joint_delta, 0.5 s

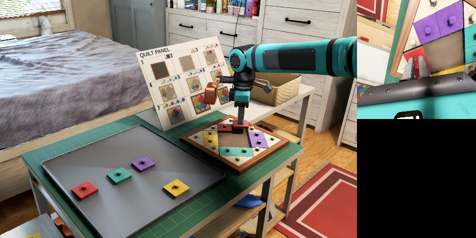R joints 6 9 95 -1 77 -44, 737 -71 909, -1 -1 -100, -63 78 0, 13. Camera 92 699 1411, 71 -54 -45, -61 -79 -1

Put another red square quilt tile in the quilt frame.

R481517493452526524497
